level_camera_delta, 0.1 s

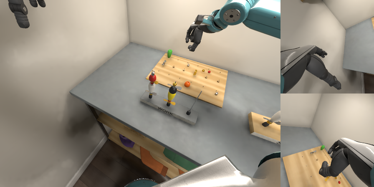R 212 278 503, -20 98 7, 1 -7 100, 19, tips 17 23 106, 17 71 107, 6 43 74. L -224 79 290, -14 99 -1, 27 2 -96, 96, tips 15 12 123, 21 -106 124, 4 -106 125. Base. Head -19 50. Camera 1324, 0 77 64, 100 0 0

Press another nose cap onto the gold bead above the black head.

R506507506500500499501t500500500i500501500m500500500 L500500500 B500500500 E501500
